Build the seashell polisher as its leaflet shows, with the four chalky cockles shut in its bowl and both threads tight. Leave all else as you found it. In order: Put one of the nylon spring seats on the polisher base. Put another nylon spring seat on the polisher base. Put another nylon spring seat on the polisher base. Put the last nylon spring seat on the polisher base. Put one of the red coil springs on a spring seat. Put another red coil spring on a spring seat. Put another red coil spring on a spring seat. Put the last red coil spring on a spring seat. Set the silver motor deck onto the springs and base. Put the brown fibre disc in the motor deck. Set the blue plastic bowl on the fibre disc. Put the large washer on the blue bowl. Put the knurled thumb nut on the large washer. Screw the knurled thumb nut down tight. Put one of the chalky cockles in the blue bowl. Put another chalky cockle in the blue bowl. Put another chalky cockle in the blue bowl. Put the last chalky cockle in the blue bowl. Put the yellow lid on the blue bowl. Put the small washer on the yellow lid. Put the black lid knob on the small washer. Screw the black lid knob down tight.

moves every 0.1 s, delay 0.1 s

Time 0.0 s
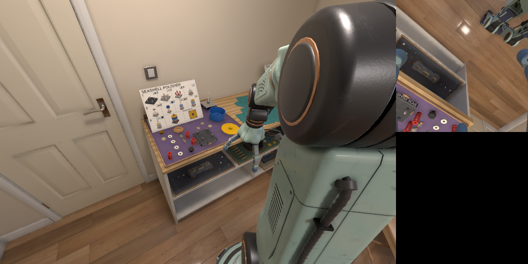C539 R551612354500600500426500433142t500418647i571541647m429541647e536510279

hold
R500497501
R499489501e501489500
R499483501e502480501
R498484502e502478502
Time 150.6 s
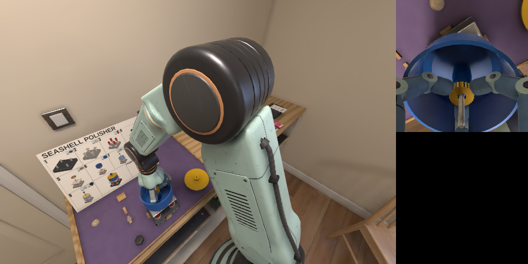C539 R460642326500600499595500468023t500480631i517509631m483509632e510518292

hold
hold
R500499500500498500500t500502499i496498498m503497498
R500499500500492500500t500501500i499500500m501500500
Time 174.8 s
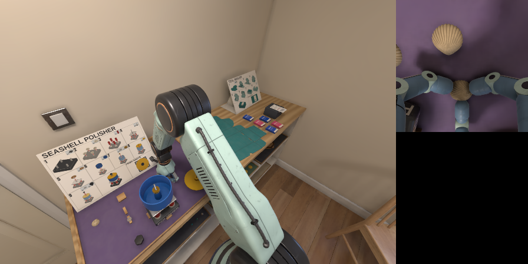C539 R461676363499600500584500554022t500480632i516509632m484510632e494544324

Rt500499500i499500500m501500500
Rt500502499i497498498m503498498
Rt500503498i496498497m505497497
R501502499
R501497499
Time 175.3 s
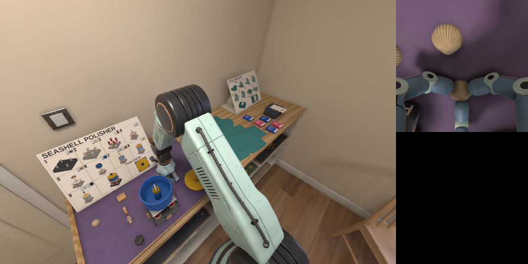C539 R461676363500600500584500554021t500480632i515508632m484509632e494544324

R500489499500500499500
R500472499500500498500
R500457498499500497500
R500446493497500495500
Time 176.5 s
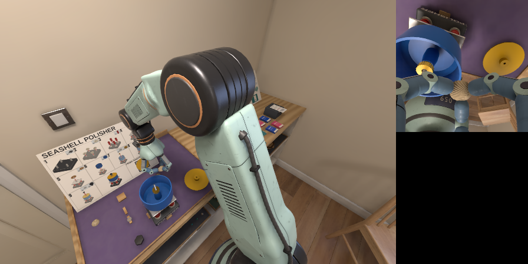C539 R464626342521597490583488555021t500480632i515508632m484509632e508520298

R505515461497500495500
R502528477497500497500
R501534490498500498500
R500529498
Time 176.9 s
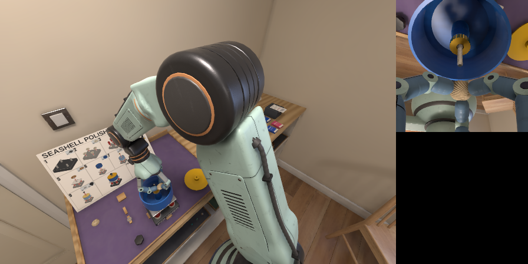C539 R468629323530594486581483556020t500480632i515508632m484509632e507519293

R500520500
R501510500
hold
R500500500
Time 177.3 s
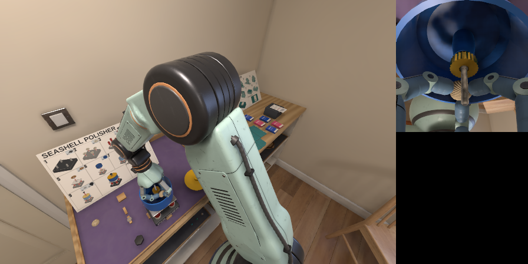C539 R468639322531594485581482556020t500480632i515508632m484509632e502522296

hold
Ri497498499m503498499
Rt500501500i499499500m501499500
Rt500499500i501501500m499501500
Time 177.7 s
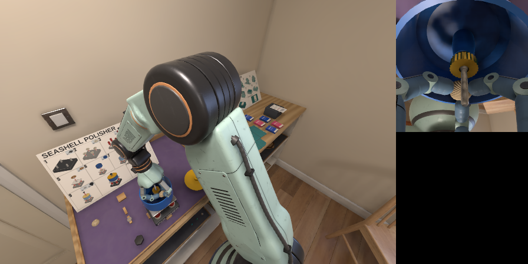C539 R468639322530594485581483556020t500480632i515508632m484509632e502522296

Rt500496500i503502500m497502500
Rt500494500i505503499m495503499
Rt500493500i508505500m493504500
hold
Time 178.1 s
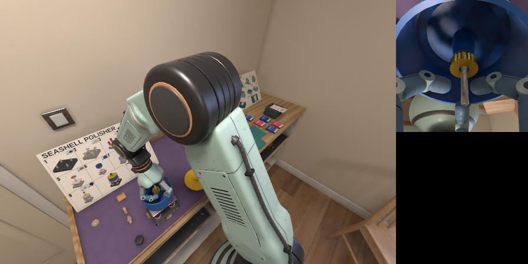C539 R468639322530594485581483556029t500476633i518510632m481511632e502522296

Rt500498500
hold
hold
hold
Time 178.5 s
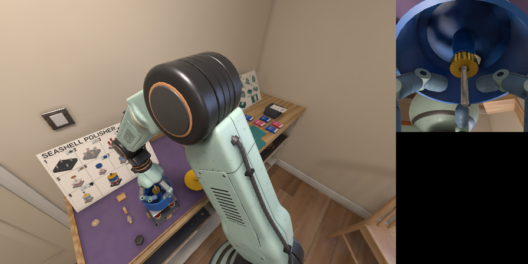C539 R468639322530594485581483556039t500472633i524514632m476514633e502522296

R500499500
R500497500
R500490500
R500482501
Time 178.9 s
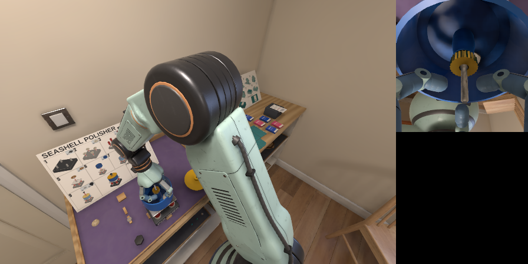C539 R468638322530594485581483556039t500472633i524514632m476514633e503522296

R499470502500500501500
R497463506
R493471515501500502500
R488486526502500504500
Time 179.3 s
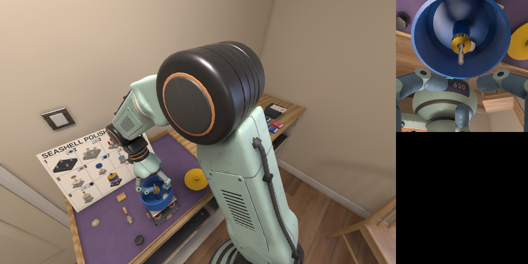C539 R467626323529595485581484556039t500472633i524514632m476514633e508519293

R484506538503500505500
R480522547504501507500
R479534548505501508500
R480541546505500509500
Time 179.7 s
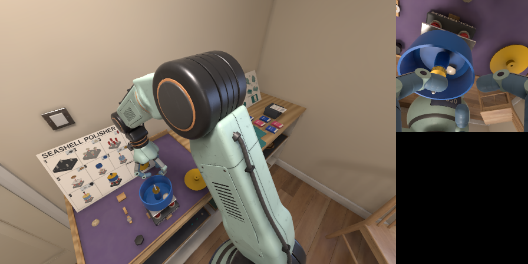C539 R460627339522597489583488555039t500472633i524514632m476514633e504522299

R482545542505500510500
R483549540506500510500
R485553535506500509500
R487553529505500507500
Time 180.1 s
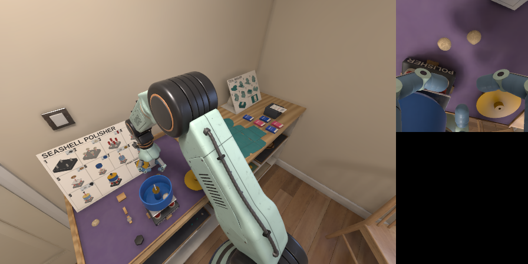C539 R451646358509600495584496554039t500473633i524514632m476514633e496534312

R492542518503500505500
R496530509502500504500
R499516503
R500506500
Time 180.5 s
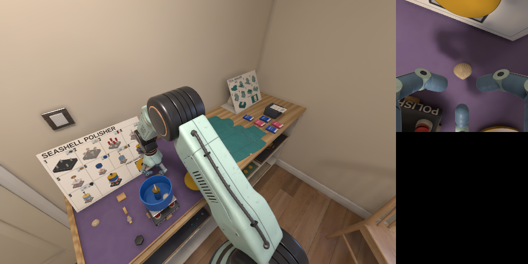C539 R446665367500600499584500554039t500473633i524514632m476514633e491544321

hold
hold
R499508501501500500500
R498516502501499500500
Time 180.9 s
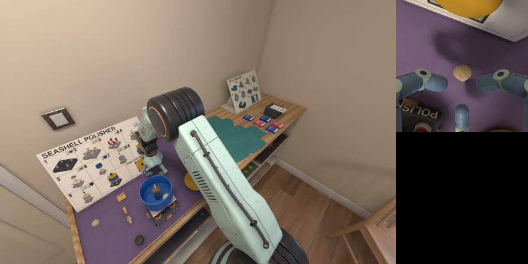C539 R446666367500600500584500554039t500473633i524514632m476514633e491545321

R498521501
R499522500
R500516500
R500510500
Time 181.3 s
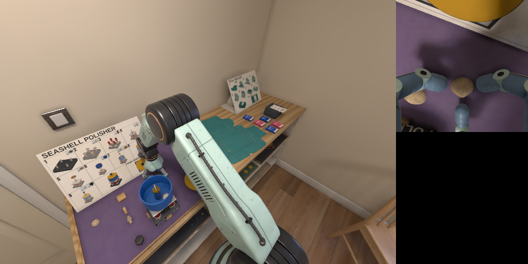C539 R446675367500600500584500554039t500473633i524514632m476514633e488550323

R500505500
hold
R500502500
Ri500500501
Rt500505501i496498501m504498501
Rt500505500
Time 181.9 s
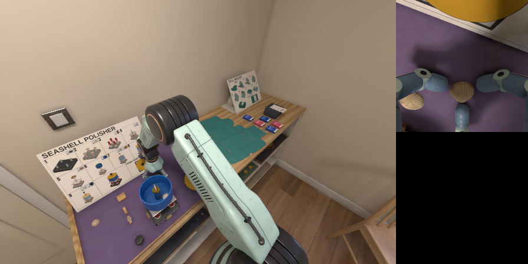C539 R445676367500600500584500554039t500473632i524514632m476514632e487551324

Ri496497500
Rt500503500i496497500m504497500
Rt500503500i496497500m505497500
Ri496498500
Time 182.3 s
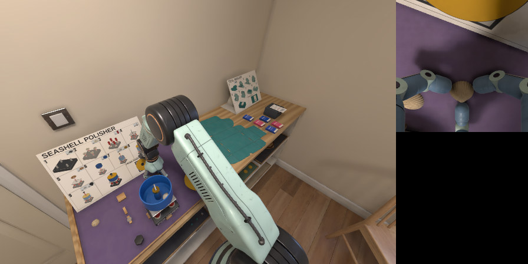C539 R445676367500600500584500554029t500478633i520511632m480512633e487551324

Rt500503500i496498500m504498500
Rt500503500i496498500m504498500
Rt500503500i496498500m504498500
Rt500500499i499499499m501499499
